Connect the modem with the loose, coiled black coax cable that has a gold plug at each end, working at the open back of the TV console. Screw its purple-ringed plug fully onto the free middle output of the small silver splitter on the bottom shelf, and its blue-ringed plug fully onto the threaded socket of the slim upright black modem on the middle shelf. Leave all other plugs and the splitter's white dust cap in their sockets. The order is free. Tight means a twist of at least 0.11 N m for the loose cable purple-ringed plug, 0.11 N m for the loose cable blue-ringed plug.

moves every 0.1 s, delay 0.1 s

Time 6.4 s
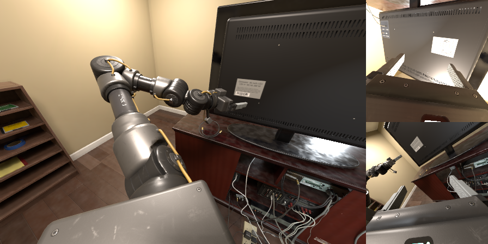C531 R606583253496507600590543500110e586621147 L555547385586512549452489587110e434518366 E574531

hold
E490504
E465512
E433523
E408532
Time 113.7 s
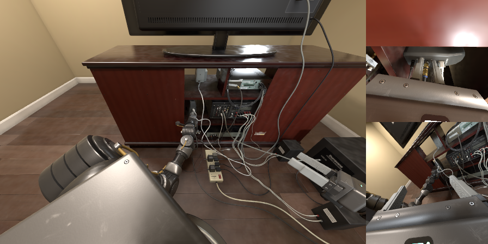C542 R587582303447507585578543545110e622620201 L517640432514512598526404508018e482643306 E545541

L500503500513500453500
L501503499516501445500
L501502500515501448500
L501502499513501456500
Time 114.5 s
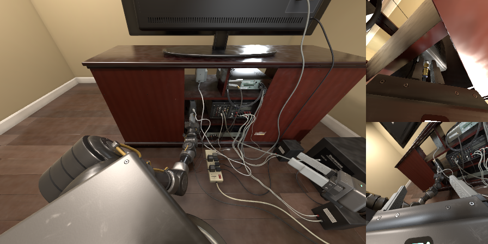C542 R587582303447507585578543545110e622620201 L518642432505470595435426481018e493639307 E545541

hold
L500499500
hold
hold
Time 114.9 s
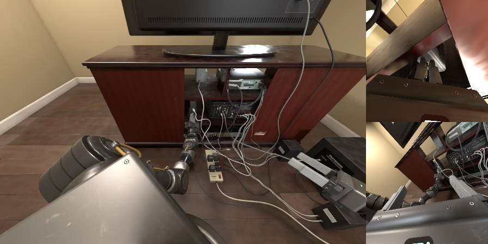C542 R587582303447507585578543545110e622620201 L518642432505469595433428480011e494638308 E545541

L500499500497499511500
L499498500492499530500
L498497500487500547500
L498496499485500555500
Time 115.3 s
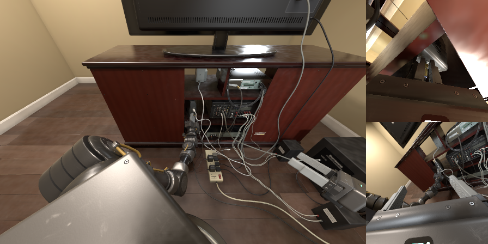C542 R587582303447507585578543545110e622620201 L518642432508475597446418483011e491640306 E545541

L499497499486500551500e477507501
L500497499489500543500
L500497499492500531500
L500498500496500518500
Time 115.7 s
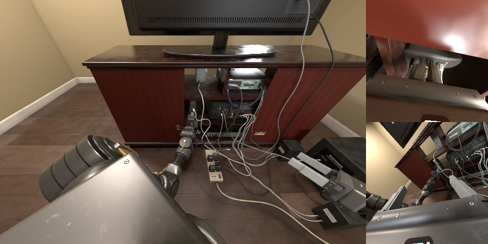C542 R587582303447507585578543545110e622620201 L517641432516505599510401504011e482643305 E545541

L501500500499500508510
L500500500500500503507
hold
hold
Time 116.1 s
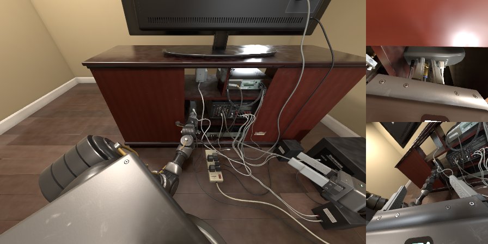C542 R587582303447507585578543545110e622620201 L517640432514512598526404508021e482643307 E545541

L500500501504500489500
L500502501509500470500
L500503500513501453500
L501504499515501445500
